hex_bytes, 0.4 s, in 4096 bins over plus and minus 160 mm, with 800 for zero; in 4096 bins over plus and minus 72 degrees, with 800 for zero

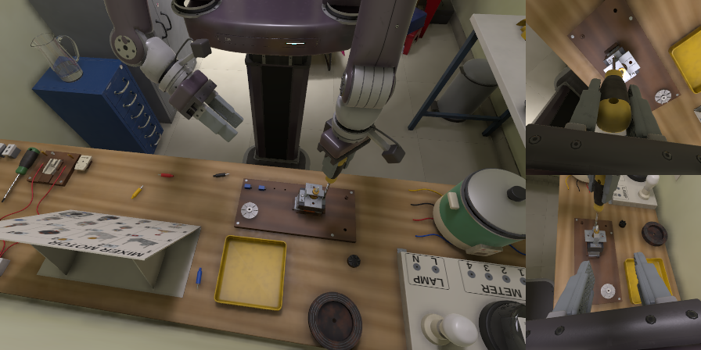R -79 414 355, 70 62 -35, -12 -38 -92, 50. L 142 497 305, -1 100 -1, -83 -1 -56, 33. Base. Camera 738, -3 87 50, 100 4 0

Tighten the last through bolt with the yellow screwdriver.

7FF80380380080080076E8117FB8028017FCAB6FFC800800800
